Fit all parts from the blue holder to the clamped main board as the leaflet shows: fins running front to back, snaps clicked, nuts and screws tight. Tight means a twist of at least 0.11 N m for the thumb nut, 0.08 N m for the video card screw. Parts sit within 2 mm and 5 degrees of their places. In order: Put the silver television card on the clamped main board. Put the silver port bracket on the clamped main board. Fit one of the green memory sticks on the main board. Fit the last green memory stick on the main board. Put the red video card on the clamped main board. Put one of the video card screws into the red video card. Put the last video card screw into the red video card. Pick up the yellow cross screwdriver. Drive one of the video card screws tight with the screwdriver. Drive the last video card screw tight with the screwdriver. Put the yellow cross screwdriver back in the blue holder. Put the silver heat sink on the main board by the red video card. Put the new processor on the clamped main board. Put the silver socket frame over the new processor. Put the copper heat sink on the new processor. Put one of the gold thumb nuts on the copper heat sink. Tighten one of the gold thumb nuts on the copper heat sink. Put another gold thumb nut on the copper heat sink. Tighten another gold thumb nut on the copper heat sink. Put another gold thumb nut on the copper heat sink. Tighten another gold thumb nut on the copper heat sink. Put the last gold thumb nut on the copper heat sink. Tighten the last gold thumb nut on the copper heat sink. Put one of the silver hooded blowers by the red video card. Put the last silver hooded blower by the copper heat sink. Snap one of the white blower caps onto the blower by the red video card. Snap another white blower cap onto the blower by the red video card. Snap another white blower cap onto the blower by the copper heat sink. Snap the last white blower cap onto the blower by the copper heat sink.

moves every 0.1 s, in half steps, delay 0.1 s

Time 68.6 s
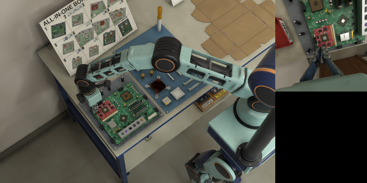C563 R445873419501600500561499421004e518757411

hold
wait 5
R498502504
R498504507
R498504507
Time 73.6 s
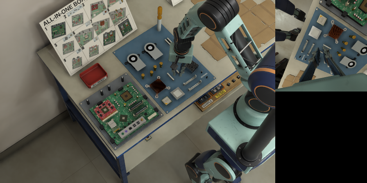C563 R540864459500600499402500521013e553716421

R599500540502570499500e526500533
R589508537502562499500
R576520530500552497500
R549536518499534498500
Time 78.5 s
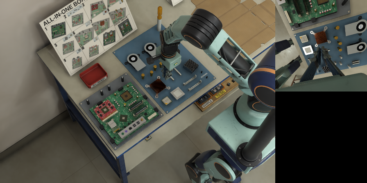C563 R523864453501600499440501580004e540721409

R404500463
R402500464
R402500464
R404500463e468536462
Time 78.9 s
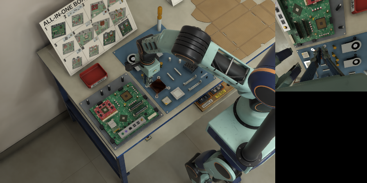C563 R501864445501600499440502580004e533727399

R404502463e469538466
R404502463e471540472
R401500463e472542476
R405502465e472544484
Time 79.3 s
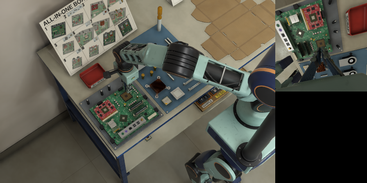C563 R480864438502600499440502580004e526736391

R413510469e473548488
R429522474e475548494
R454532483e478542501
R477538493e484534505
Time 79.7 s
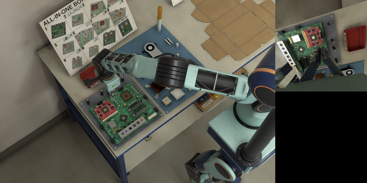C563 R462867431502600500440501580004e520747388

R492532499e491520505
R497518500498500501500e495510504
R499508498e498504501
R502506499
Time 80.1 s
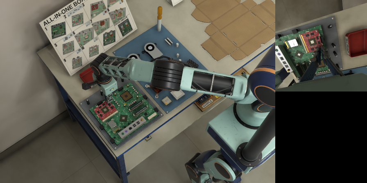C563 R460873431501600499440501580004e517752389

hold
hold
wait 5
R498500504
R498502507501498502500
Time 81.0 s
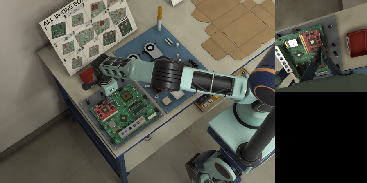C563 R461874431501600499440502580004e517752389

hold
hold
hold
hold
R498502501502502499500
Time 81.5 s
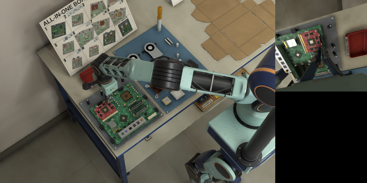C563 R460874431500600499439501579004e517752389

R498504501
R500508500
R502508499
hold
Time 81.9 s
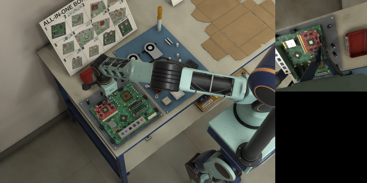C563 R460875432501600500440501580004e516754389

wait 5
R500502500
hold
R500504500
hold
hold
hold
R500502500
R500500500500500500510
R500500500500500500507
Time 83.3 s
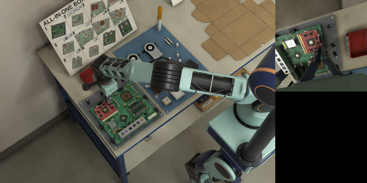C563 R460875431501600500440501580004e516754389

hold
hold
R502500499
R502484499
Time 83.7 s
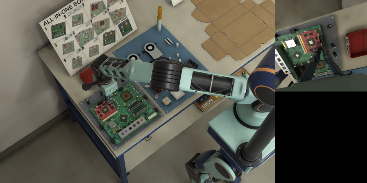C563 R460875431501600500440501580012e516754389

R500462500
R498430501
R499406498
R500392500
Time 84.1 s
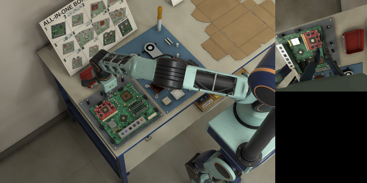C563 R460864431500600500440500580013e519748388

R502392503499498498500
R511402521499494498500
R523410543499488498527
R540432568499480498500e525466529
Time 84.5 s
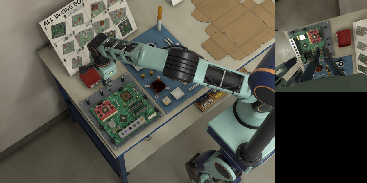C563 R462841434501600500437501578013e526736388

R548456585500476500500
R550476591500474500500
R553488595502472499500
R554496597502472499500
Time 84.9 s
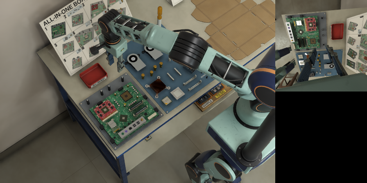C563 R473832453500600500424501565040e531729396

R555500594500472500500
R556500596500472500500
R555500594502472499500
R553500595502474499500
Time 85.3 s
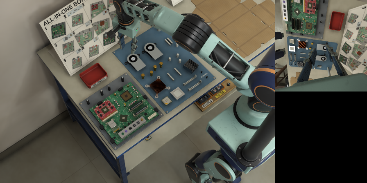C563 R485832473500600499412501547040e534728409

R553500595500474500500
R555502594500472500500
R556502593500472500500
R555500594502472499500e516522561
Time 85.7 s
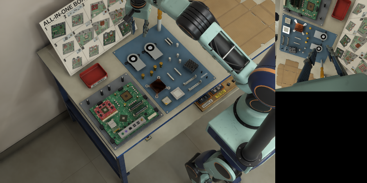C563 R497832494501600499404501527040e538730423

R553500595502472499500e516526561
R554500593500472500500e522528564
R556500596500472500500e526534566
R554500593501474502500
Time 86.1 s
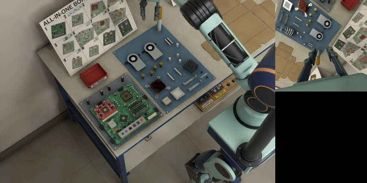C563 R509832515501600499400501506040e542736438

R549502586501476502500
R538506566500480500500
R526512543502486499500
R510512520
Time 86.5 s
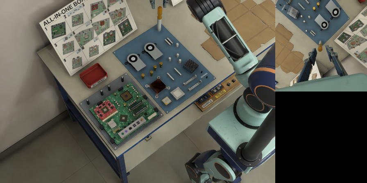C563 R519833532501600499401501489040e549744452

R502510506
R500508503
hold
hold
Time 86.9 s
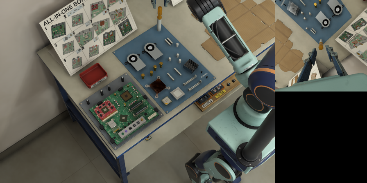C563 R520835533501600500401501488040e549747454

hold
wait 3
R502518499
R502538499
R502560499498500501500
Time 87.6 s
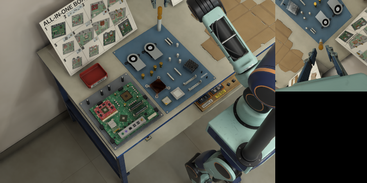C563 R520836533501600500401501488040e549747454

R503576500
R503576500
R502562499501500502500
R502538499
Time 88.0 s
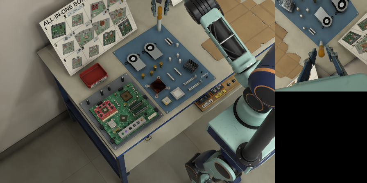C563 R520851533501600499401501488040e548753456

R503520500
hold
hold
R500498500500500500460
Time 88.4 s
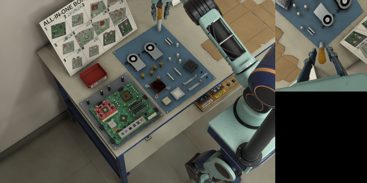C563 R520857533500600499401500488040e548755457

hold
R500500500
hold
hold
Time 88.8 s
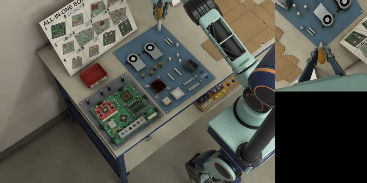C563 R520857533500600499401500488019e548755457

hold
hold
hold
R500482500
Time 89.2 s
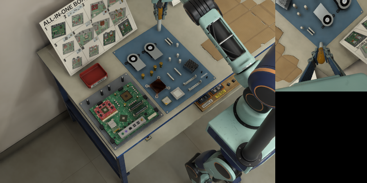C563 R520857533500600499401500488018e548755457

R500460500
R500430500
R500410500
R499404498
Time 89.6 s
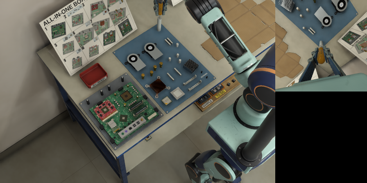C563 R520846533500600500401500488018e549751455

R496418495498494501500
R488448481500476500500
R480476465499456498500e492474473
R468496446499436498500
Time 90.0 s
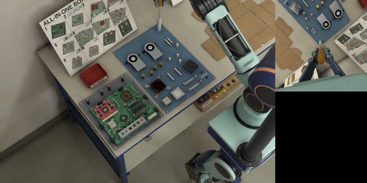C563 R519831530500600500403499476018e551742452

R460504435500422500500
R459506431502416499500
R459508428502414499500
R458508429499414498500
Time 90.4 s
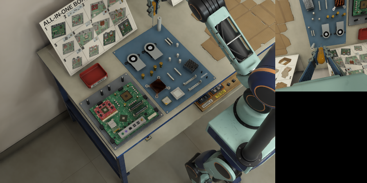C563 R510832516500600500434500425018e549735444

R459508431499414498500
R458508429500412500500
R458508426500414500500
R459508428500414500500
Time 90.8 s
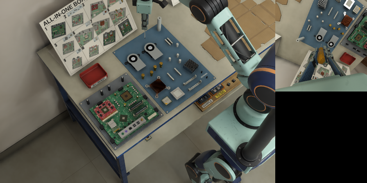C563 R501834501501600500494500400018e549729438

R459508431500414500500e497486477
R458508429498412501500
R458506429498416501500
R459508431500416500500
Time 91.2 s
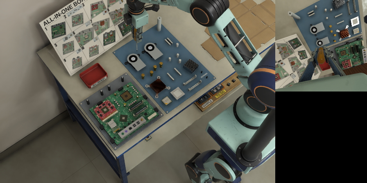C563 R492836485500600500557500418018e549726433

R459508428500414500500
R458508426500412500500
R459508428500414500500
R458508429500414500500
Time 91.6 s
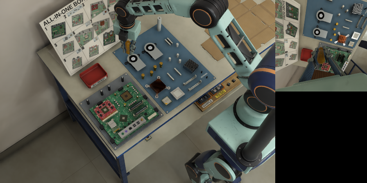C563 R483837469500600500595500470018e548725430

R458508429498414501500
R458508429498414501500e484506489
R459508428500412503500e481508489
R459508428501414502500
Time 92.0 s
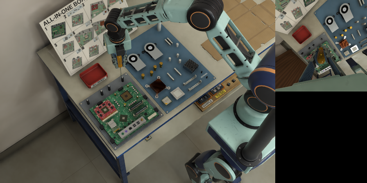C563 R473839454500600500594500535018e545726429

R461508429501414502500
R459508431500416500500
R462510434500420500500
R468510446498434501500
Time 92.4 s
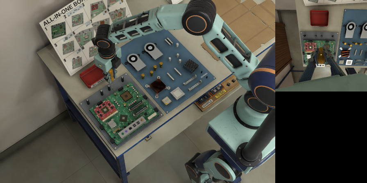C563 R464841438500600500553500585018e541729427

R477514460498452501500
R487524477498472501500
R494532489501486502500
R500528497e493516513
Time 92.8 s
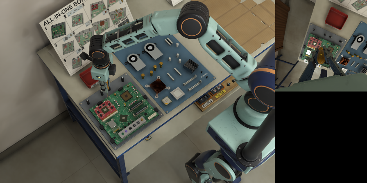C563 R460845431500600500523500597018e537733427

R500516500500500500500e499512516
Re499506508
R500502500
hold
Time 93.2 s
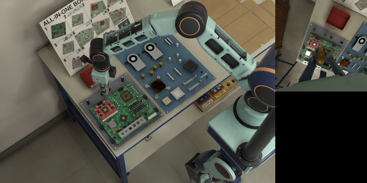C563 R460848431500600500522500597018e536736429

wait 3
R500500500
hold
hold
R500506503
R499512506
R499514506
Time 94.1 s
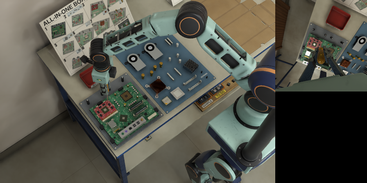C563 R460849431500600500522500597018e536736429

R497510502500506500500
R497506500502544499500
R500506500500586500500
R500506500500604500500
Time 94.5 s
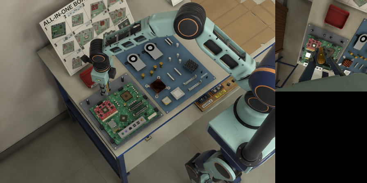C563 R460851432500600500536500593018e535737429

R500506500500606500500
R499506498502608499500
R499506498502606499500
R500506500500608500500
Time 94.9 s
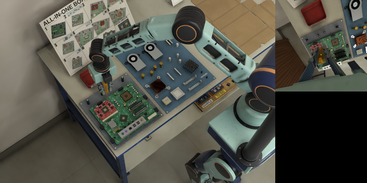C563 R460851432500600500591500540018e533735423

R498506501500608500500
R500506500500608500500
R497506500502608499500
R497506500502608499500e487500457
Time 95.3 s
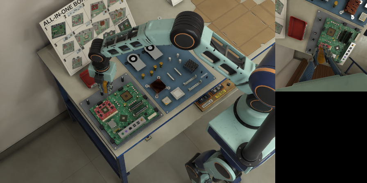C563 R460851432500600499593500462018e532734417

R498506501500606500500
R500506500501610502500
R499506498503610500500
R499506498502606499500
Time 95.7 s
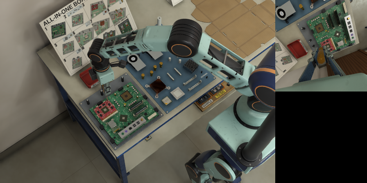C563 R460851431500600499535499406018e529734409

R500506500500606500500
R500506497501606502500
R500506497501606502500
R499506498500608500500
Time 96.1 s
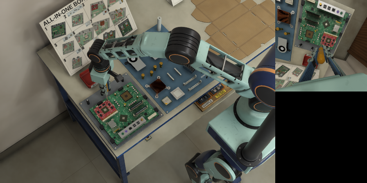C563 R460851431500600500457500410018e527735402

R500506500498606501500e488512464
R499506498500608500500
R499506498500608500500
R500506497501606502500
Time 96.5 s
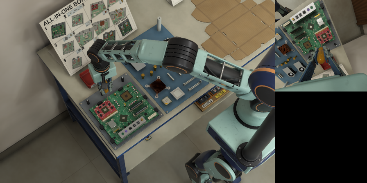C563 R460851431500600500405500469018e525737395

R499506496501608502500
R498506497500608500500
R499506498498608501500
R500506497500606503500
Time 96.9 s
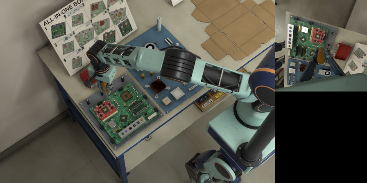C563 R460851431501600500412500548018e523739389

R499506496501606502500e489522466
R498506497500606500500
R499506498498608501500
R499506498498606501500
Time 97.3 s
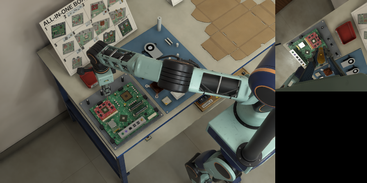C563 R460851431501600501473500596018e522743382

R499504498498600501500
R498496497500564500500
R498488497500516500500
R500488500500460500500e504492502
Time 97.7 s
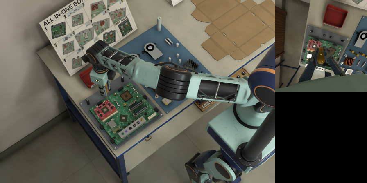C563 R459851431500600500538500592018e521746379

R503496500500416500500
R502500499502396499500
R500500500502396499500
R500500500500394500500
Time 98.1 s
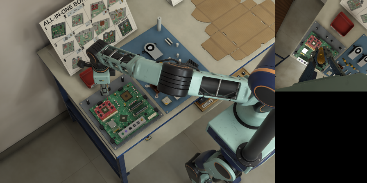C563 R460850431500600500488500599018e522743381

R501498502500394500500
R501498502500396500500
R503500500500396500500e507486525
R501500502500396500500
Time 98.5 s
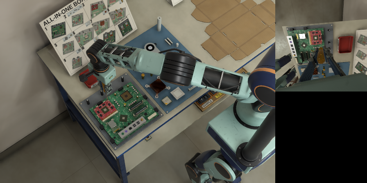C563 R460850431500600500420500560018e524739388

R500500500502396499500
R499498498502392499500
R498498501500394500500
R501500502500396500500
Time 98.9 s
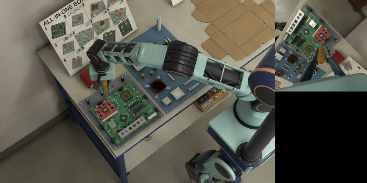C563 R460850431500600501401500483018e526736393

R501500502500394500500
R501500502500392500500
R500500503500396500500e505498526
R498500501502396499500
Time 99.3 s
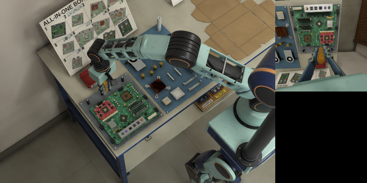C563 R460849431500600500445500417018e528734401

R499500498502394499500
R500500500500394500500
R500500500500396500500
R500498500500394500500
